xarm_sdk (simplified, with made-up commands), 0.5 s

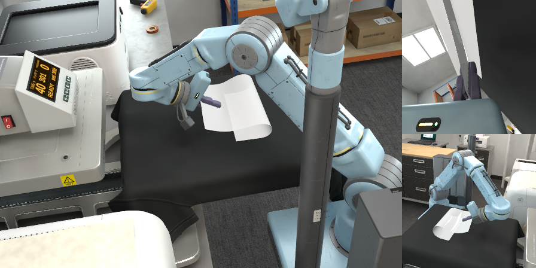R 392 303 55, 1 -85 -53, 0 53 -85, 1. Camera -650 412 848, 76 -5 -65, -13 -99 -9
arm.set_servo_cartesian([392.1, 303.0, 54.7, -122.0, 0.1, -179.4])
arm.set_gripper_position(18)

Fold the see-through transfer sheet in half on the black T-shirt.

arm.set_servo_cartesian([391.8, 346.5, 34.7, -147.4, 0.1, -179.2])
arm.set_gripper_position(404)
